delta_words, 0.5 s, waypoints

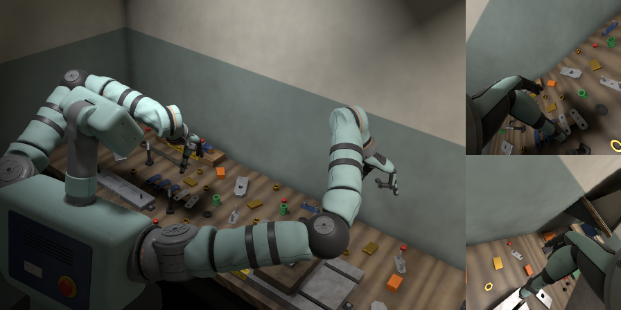R 384 704 948, 0 100 0, 98 0 -22, 61, tips 13 -10 103, 14 89 104, 5 38 69. L -86 780 1149, -1 100 0, -46 0 -89, 81, tips 13 10 103, 18 -89 104, 3 -90 105. Base. Camera 942, 2 55 84, 100 -4 0

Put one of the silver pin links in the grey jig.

R right 20 down 4 near 5 ccw 1 close 11t500509500i499490498m500498494 L left 5 up 10 away 12 cw 3 B500500500
